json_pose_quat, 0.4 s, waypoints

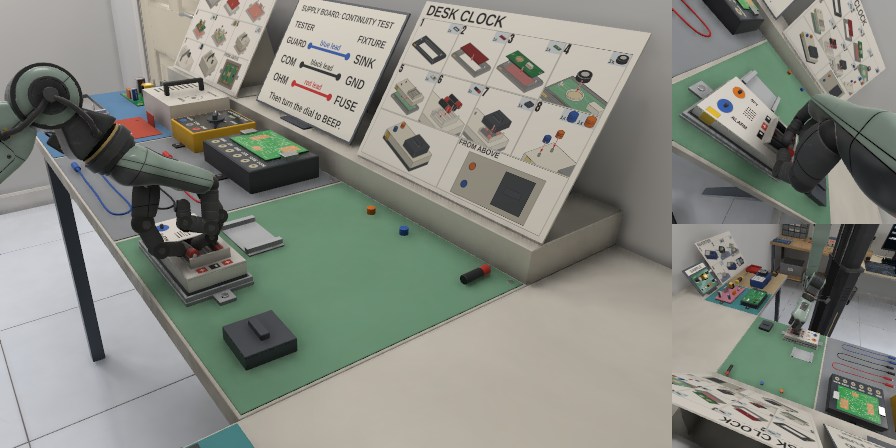R 248 313 46, 23 -9 -97, 52 85 5, 2, tips 22 39 129, 25 68 131, 8 54 75, -14 51 67. Base. Camera 712 -220 439, -38 80 -45, 90 43 0
{"arm": {"position": [0.248, 0.313, 0.046], "rotation": [0.125, 0.273, 0.954, -0.011], "gripper": 0.002, "thumb": [0.022, 0.039, 0.129], "index": [0.025, 0.068, 0.131], "middle": [0.008, 0.054, 0.075], "ring": [-0.014, 0.051, 0.067]}, "base": [0.000, 0.000, 0.000]}

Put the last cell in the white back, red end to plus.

{"arm": {"position": [0.248, 0.313, 0.055], "rotation": [0.125, 0.273, 0.954, -0.012], "gripper": 0.010, "thumb": [0.022, 0.035, 0.129], "index": [0.024, 0.075, 0.131], "middle": [0.008, 0.053, 0.082], "ring": [-0.014, 0.048, 0.074]}}
